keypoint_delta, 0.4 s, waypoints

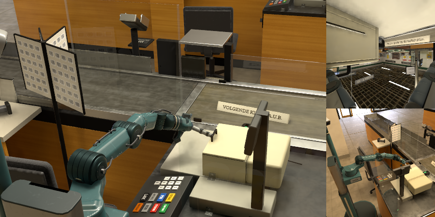R 113 1018 1676, 83 41 37, -42 4 91, 106, tips 0 -93 100, 10 93 101, -10 93 101. Camera 2042, -3 48 88, 100 6 0

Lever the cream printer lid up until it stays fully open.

R512493496498503500500495501t500500500i500501499m500501500
